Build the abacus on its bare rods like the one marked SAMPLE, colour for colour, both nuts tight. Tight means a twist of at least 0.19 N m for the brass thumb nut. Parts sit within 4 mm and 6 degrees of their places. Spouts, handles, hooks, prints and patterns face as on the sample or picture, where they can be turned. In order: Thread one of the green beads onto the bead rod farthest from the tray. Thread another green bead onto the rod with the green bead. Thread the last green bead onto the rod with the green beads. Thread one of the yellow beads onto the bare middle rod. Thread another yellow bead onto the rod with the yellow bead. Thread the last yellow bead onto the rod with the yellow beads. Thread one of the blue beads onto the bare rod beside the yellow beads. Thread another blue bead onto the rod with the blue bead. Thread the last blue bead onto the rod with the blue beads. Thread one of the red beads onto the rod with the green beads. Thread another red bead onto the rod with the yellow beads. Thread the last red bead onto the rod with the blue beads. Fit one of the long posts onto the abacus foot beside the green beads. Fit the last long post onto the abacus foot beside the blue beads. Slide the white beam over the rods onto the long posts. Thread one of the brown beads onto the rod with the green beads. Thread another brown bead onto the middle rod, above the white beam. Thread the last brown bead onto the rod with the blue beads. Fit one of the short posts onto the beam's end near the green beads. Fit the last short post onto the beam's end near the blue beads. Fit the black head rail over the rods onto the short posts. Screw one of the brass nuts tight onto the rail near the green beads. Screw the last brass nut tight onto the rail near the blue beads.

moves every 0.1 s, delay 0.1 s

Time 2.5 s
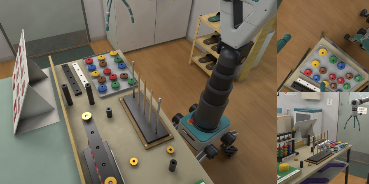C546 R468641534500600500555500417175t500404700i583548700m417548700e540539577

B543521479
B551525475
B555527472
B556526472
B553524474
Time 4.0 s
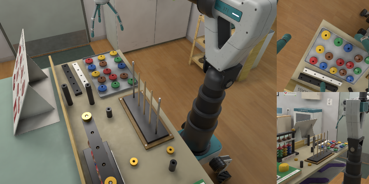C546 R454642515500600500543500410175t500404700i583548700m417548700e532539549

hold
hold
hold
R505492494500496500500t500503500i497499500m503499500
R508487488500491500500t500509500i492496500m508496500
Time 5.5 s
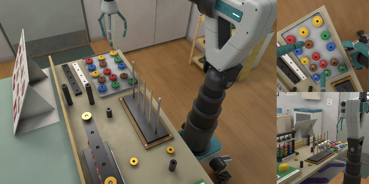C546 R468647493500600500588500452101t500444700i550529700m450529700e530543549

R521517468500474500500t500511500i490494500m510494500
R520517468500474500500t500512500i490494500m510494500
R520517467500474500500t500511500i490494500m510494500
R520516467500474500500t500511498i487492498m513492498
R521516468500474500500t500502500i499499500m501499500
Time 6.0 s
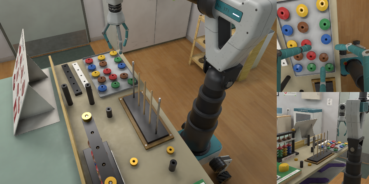C546 R476654480500600500599500486062t500463699i532519699m468519699e523552549

R521517468500474500500t500504499i494497499m506497499
R521517468500474500500t500498501i502502501m498501501
R521518467500474500500
R521519467500474500500
R520521467500474500500i501500500m499501500
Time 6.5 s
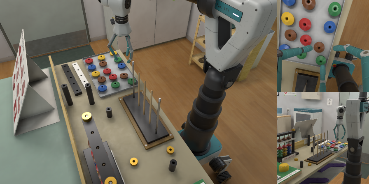C546 R484661468500600500597500522062t500462700i532519700m468518700e515568547

R520524468500474500500
R520527469500475500500
R517530474500480500500
R513530480500485500500
R508522488
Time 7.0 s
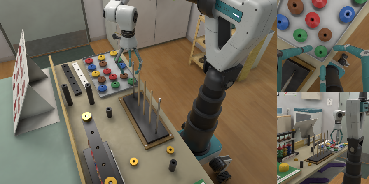C546 R490672457500600500586500551062t500462700i532519700m468519700e509588542

hold
R503504498500498501500
hold
hold
hold
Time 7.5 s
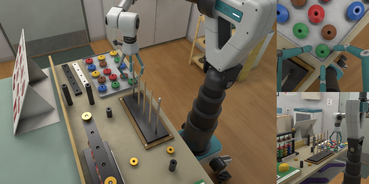C546 R491676456500600500584500555062t500462700i532519700m468519700e508591541

R502511498t500505500i495497500m504497500
R503524496
R504530496499500499500t500506500i495497500m505497500
R503527497t500506500i495497500m505498500
R502517498t500506500i495497500m505498500
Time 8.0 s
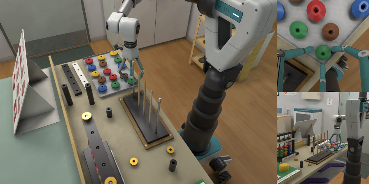C546 R492684455500600500584500555048t500470700i526515700m473515700e508595540

R502509498t500506500i495497500m505497500
Rt500506500i495497500m505497500
Rt500504499i495497499m505497499
Rt500508497i488493496m511493496
Rt500513496i482490494m517489494
R501500500t500514496i482490494m518490494
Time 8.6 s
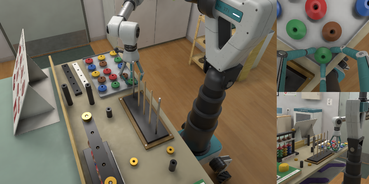C546 R492686454500600499584500555040t500474699i523513699m476514699e509596540

hold
R502493500
R502481499501499501500i483489494
R503465495501497501500
R504449490501495501500
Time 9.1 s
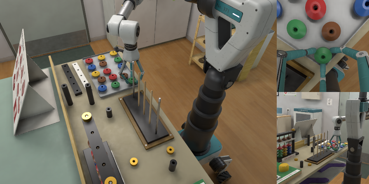C546 R492682454500600500583500556039t500475699i522513699m477514699e508595540

R505439486501492500500
R507434482500489500500e485496489
R508433479500486500500e480502484
R508433477500485500500
R508433476500484500500e469507471
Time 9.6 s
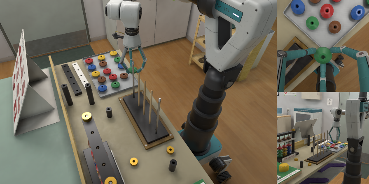C546 R494657448499600500574501567039t500475699i522513699m477514699e501596535

R509433476501484500500e462495466
R509434475501483500500e459481465
R509434474501483500500e458469463
R510437470501483500500e458462460
R512441464501483500500e458458454
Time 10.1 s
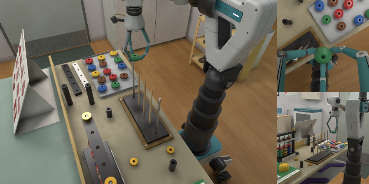C546 R497631438499600500557500582039t500475699i522513699m477514699e484590518

R515453455500482500500e461456448
R518469446500482499500e465456443
R519485439500483500500e470456440
R520498435500484500500e476456437
R521506434500484500500e480465437
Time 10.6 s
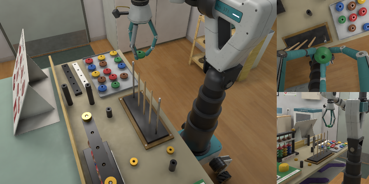C546 R503620417499600501536500593039t500475699i522513699m477514699e469573493

R521510434500484500500e484478434
R521513435500484500500
R520515436499485500500
R518517444499487500500
R515518456499490500500
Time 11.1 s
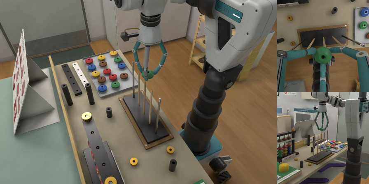C546 R511625392500600501516499599039t500475699i522513699m477514699e464568464

R510515471499493500500
hold
hold
R502500498
hold
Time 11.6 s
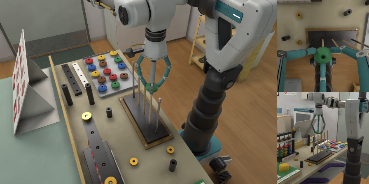C546 R513629384500600501509499600039t500475699i522513699m477514699e464570456

hold
hold
Rt500513497i482490494m519491494
R502499499
R503498499
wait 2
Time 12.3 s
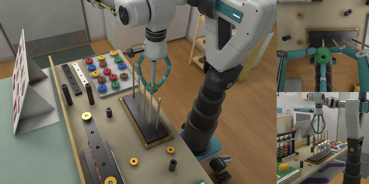C546 R513629384500600500509500600039t500475699i523513699m477514699e465570456

hold
R501504500501500499500
R500510501501500498500
R500514501
R500515500
R501520500
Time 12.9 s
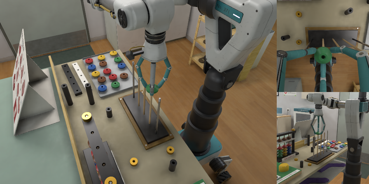C546 R513632384502600501509499600039t500475699i523513699m477514699e464573457

R501528499
R502541500
R501551499
R501558500
R501560499
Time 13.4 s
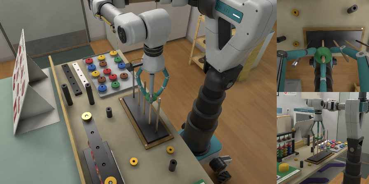C546 R513646384502600501510499600039t500475699i523513699m477514699e465582458

R501557500
R502551500e504524506
R502540499
R502528499
R502516499
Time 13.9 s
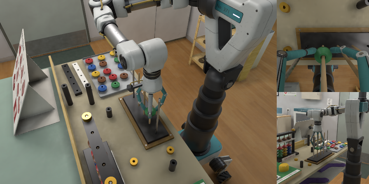C546 R513667384502600501509498600039t500475699i523513699m477514699e466591459

hold
R501502500
Rt500512497i481491494m518489494
hold
hold
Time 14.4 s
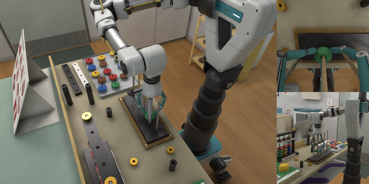C546 R513670384502600501509499600039t500475699i522514699m477514699e467593459

R501498500t500506498i490495497m510495497
R501496499t500501500i500499500m501500500
R501495499t500499500i501500500m500501500
R502493499t500498500i501500500m499501500
R502483500t500498500i501501500m499501500
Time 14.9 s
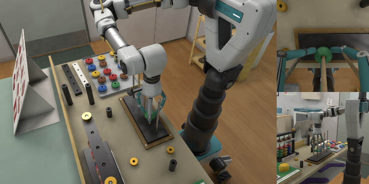C546 R513669384501600501509499600044t500473699i524514700m475515700e466592459

R502470500t500498500i502501500m498501500
R501453500t500492500i507504500m493503500
R501441499t500491500i508504500m493503500
R501433500t500493500
R500430502i502501500
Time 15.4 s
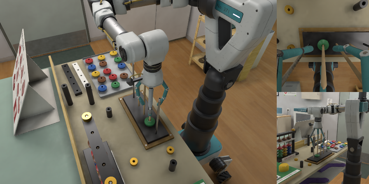C546 R513652384501600501510499600061t500463699i532519700m468519700e465583458

R496431509
R490434517
R482443529
R475454540
R468469549
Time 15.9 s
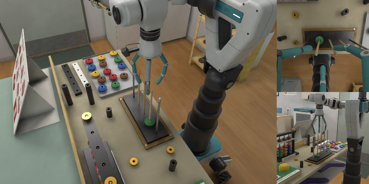C546 R508627392501600501509499600062t500462699i532519700m468519700e464571467

R465480555e512493577
R463488558
R463492558500499501500
R463498557
R464507555
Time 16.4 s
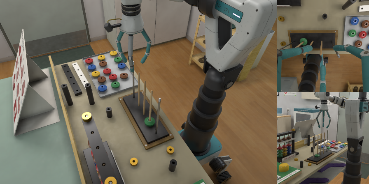C546 R493622414501600500509500600062t500462699i532519700m468519700e471569497

R468522550
R472537544
R476549538
R479556533500500501500
R481559530
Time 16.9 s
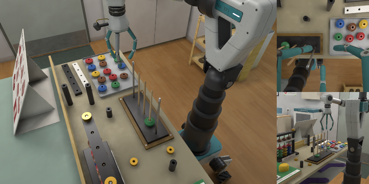C546 R481636432501600500509500600062t500462699i532519700m468519700e482576519

R482560529
R483560528
R483560527e522507523
R485560524500500501500
R487558521
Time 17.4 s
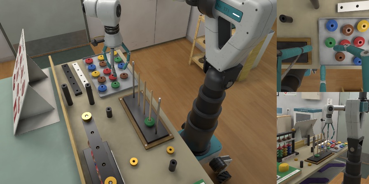C546 R473661443501600500509500600062t500462699i532519700m468519700e491580529

R491551515
R495541510
R498525505
R500513502500500501500
hold
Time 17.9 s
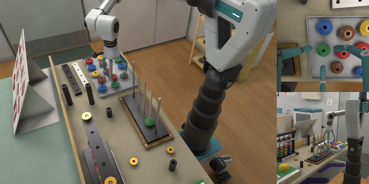C546 R470676447500600500509500600062t500462699i532519700m468519700e493584530

R502500499
hold
hold
hold
R502510500t500502500i497498500m502498500
R502522500t500504500i496497500m504497500
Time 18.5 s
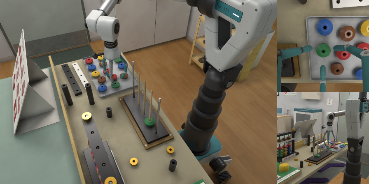C546 R471677447500600500509500600061t500463699i532519700m468518700e493584530

R502528501t500504500i495497500m504497500
R501525500t500504500i495497500m505498500
R502516500t500504500i495497500m505498500
Rt500504500i495497500m505498500
Rt500504500i495497500m504497500
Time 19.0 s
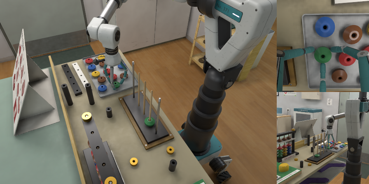C546 R471686448500600500509500600045t500470699i524514700m475514700e493587529

Rt500504500i495497500m505497500
R501499500t500502500i496498499m504498499
Rt500507498i489494496m511494496
Rt500513496i483491494m517490494
Rt500514496i482490494m518490494
R502492499
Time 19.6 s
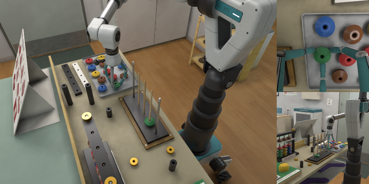C546 R471686448500600500509500600040t500472699i522512699m477513699e493587529

R503480498t500512497
R505464495
R507449490
R510439485
R513435481
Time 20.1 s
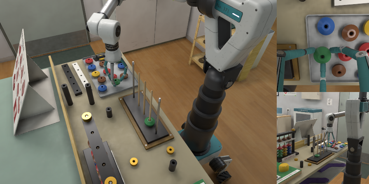C546 R472675446500600500509500600040t500472699i522512699m477514699e493584530

R516434479500500500500e491485493
R517434477e487484488
R518435476
R518435475
R518435475
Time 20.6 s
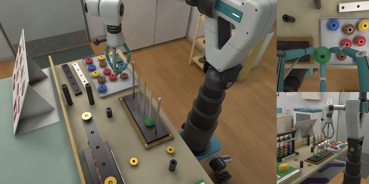C546 R478650438499600500509500600040t500472699i522512699m477514699e487578525

R519436475
R520438472
R523441468e476478466
R527451462e474479457
R532465454
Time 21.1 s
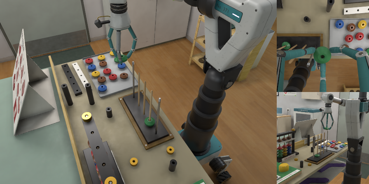C546 R485625427500600499509501600040t500472699i522512699m477514699e477570510

R536482448
R539496444
R540505443
R540509443i482491494m517489494e482500431
R540512443e487499430
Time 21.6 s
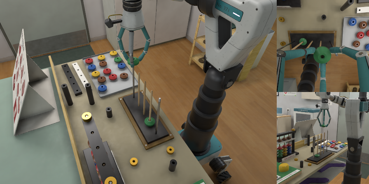C546 R499620406500600500509500600040t500472699i522512699m477514699e466568482

R538514444
R534517451
R527518462
R519515475
R511509487
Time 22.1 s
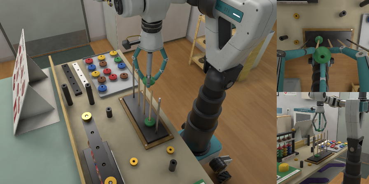C546 R512627387500600501509499600040t500472699i522513699m477513699e464569458

hold
hold
hold
hold
R500505500
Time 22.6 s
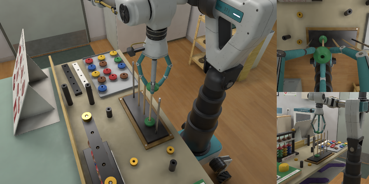C546 R514628385500600500509500600040t500472699i522513699m477513699e465569457

R499510501
R499514501
R500516500
R501520499
R501527499i483490494
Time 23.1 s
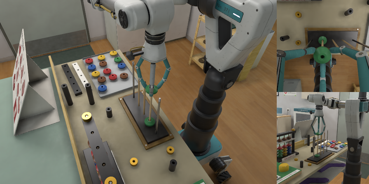C546 R513634385500600500509500600040t500472699i522513699m477513699e464573458

R501539499
R501550499
R501559499
R501561499500500500500
R502558499
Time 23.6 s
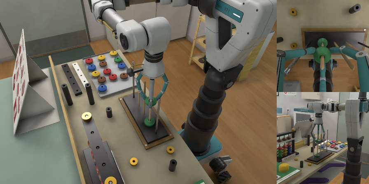C546 R513653385500600500509500600040t500472699i522513699m477513699e465584459

R502552500
R502541500
R501529500500500500500e502513504
R501517500
hold
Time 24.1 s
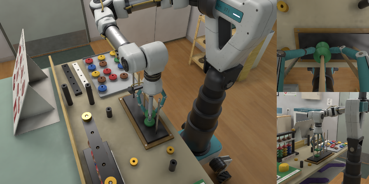C546 R513669385500600500509500600040t500472699i522512699m477513699e466592460

hold
hold
hold
R501497499t500506499i491495498m509495498
R501496499t500499500i500500501m500500501
R502495499i501500500m499500500
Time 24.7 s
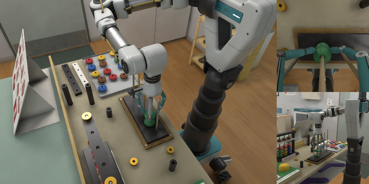C546 R513670385500600500509500600042t500471699i523513700m476514700e466592460

R502493499t500499500i501500500m499500500
R502482500t500498500i501501499m499501499
R501467500t500497500i502501500m498501500
R501449500t500492500i509505499m493504499
R501436500t500494500i508505500m493504500
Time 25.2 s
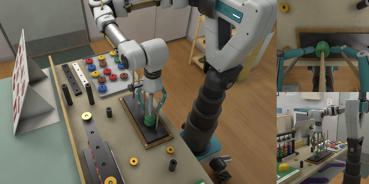C546 R513661385500600500509500600052t500466699i527515700m472516699e466588459

R501428501
R500426504501501500500
R497428513501503500500t500499501
R493433525501506500500
R487447541500509500500e502470551
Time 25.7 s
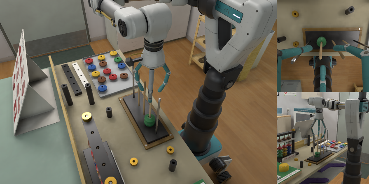C546 R512633388500600500511500599063t500462700i532519699m468519699e464573461

R482463554500512500500
R478479564500515500500
R477488569501516500500
R476494570501516500500
R477497571501516500500
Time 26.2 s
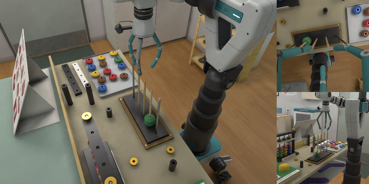C546 R503624412500600500530500595063t500462700i532519699m468519699e469568492

R477503570501517500500
R477509569501517500500
R478517567501517500500
R478525565501517501500
R479531563501517501500
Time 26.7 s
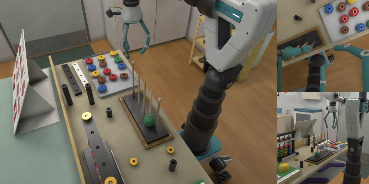C546 R493628440501600500551500586063t500462700i532519699m468519699e488572526

R479535562501516501500
R480537561500516500500
R480539560500516500500
R480539560500517501500
R479539560501517501500
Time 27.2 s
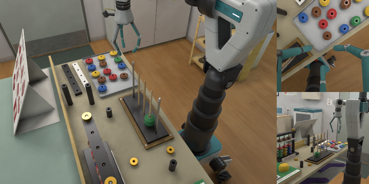C546 R484643464501600499569500572063t500462700i532519700m468519699e514571547

R479539560501517501500e551491523
R479539559500516501500e544493517
R480540559500516501500e538494513
R481541558500516501500e531493510
R482543555500515501500e523495507
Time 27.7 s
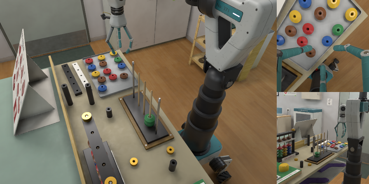C546 R475659488501600499584500555063t500462700i532519700m468519699e531568554

R484545549500514501500e514497504
R488542537500510501500e503500500
R493537525501507501500e499502500
R497524513
hold
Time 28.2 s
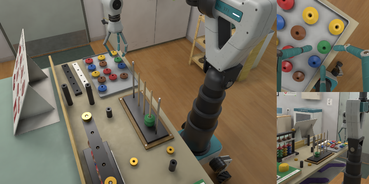C546 R470676502500600500590500543063t500462700i532519700m468519699e533568555

hold
R501500499500500500500
hold
R501499499
hold
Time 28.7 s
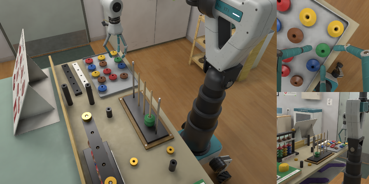C546 R470677503500600500591500543063t500462700i532519700m468519699e533568555

R502505499t500505500i496497500m504498500
R502516499
R502524499t500506500i496497500m504497500
R501525499t500506500i495498500m504497500
R501519499t500506500i495498500m504497500
